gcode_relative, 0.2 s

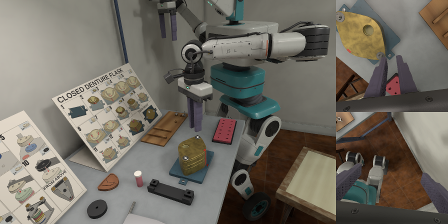R 310 -230 336, 0 0 -100, 0 -100 0, 128. L 472 303 104, 0 0 -100, 8 -100 0, 20. Base. Camera 786 852 497, -32 -83 -46, -91 41 -9

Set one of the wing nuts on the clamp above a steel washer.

T2 G91 G1 X-14.5 Y-45.3 Z2.9 A0.0 B-0.1 C8.5 S19.9
